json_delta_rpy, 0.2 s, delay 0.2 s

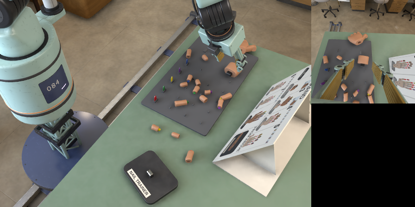R 682 392 106, 6 44 -90, 99 -13 0, 75. Base. Camera 972 -484 968, -37 51 -78, 84 55 -5

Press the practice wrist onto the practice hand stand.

{"arm": {"position": {"x": 0.5, "y": 6.0, "z": -15.0}, "rotation": {"roll": -0.3, "pitch": 0.1, "yaw": 0.0}}}
